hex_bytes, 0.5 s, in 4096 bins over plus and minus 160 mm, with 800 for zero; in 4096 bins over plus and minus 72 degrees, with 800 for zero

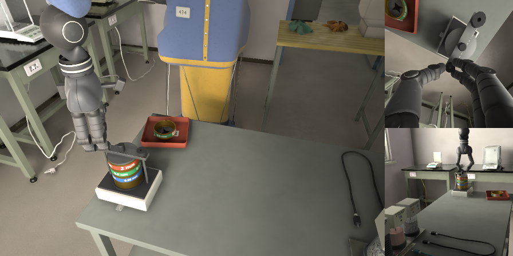R -226 413 466, 0 100 0, 13 0 -99, 11, tips 0 -18 176, 15 16 177, -15 16 177. Base. Camera 580, -1 63 77, 100 1 0

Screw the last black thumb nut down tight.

8158018057F8809B32FFF800800800800800800800800800800800800
